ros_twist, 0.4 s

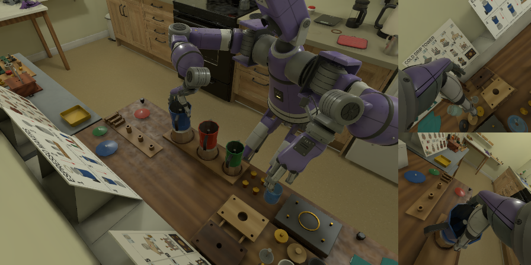R 452 -197 180, 3 3 -100, 11 -99 -3, 95, tips 10 -10 123, 22 102 125, 4 98 125, -13 93 122. L 460 340 303, 0 0 -100, -100 0 0, 93, tips 15 7 125, 24 -101 125, 6 -101 125, -10 -40 66. Base. Camera 865 512 832, -42 -58 -70, -81 59 0

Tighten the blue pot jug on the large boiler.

right_twist: {linear: {x: 0.000, y: 0.000, z: 0.000}, angular: {x: 0.00, y: 0.00, z: 0.00}}
right_gripper: {position: 0.096}
right_thumb: {thumb_x: -0.003, thumb_y: -0.012, thumb_z: -0.007}
right_index: {index_x: 0.000, index_y: 0.009, index_z: -0.005}
right_middle: {middle_x: 0.000, middle_y: 0.013, middle_z: -0.002}
right_ring: {ring_x: 0.000, ring_y: 0.010, ring_z: 0.000}
left_twist: {linear: {x: 0.000, y: 0.000, z: 0.000}, angular: {x: 0.00, y: 0.00, z: 0.00}}
left_gripper: {position: 0.093}
left_thumb: {thumb_x: 0.000, thumb_y: 0.000, thumb_z: 0.000}
left_index: {index_x: 0.000, index_y: 0.000, index_z: 0.000}
left_middle: {middle_x: 0.000, middle_y: 0.000, middle_z: 0.000}
left_ring: {ring_x: 0.000, ring_y: 0.000, ring_z: 0.000}
cmd_vel: {linear: {x: 0.000, y: 0.000}, angular: {z: 0.000}}
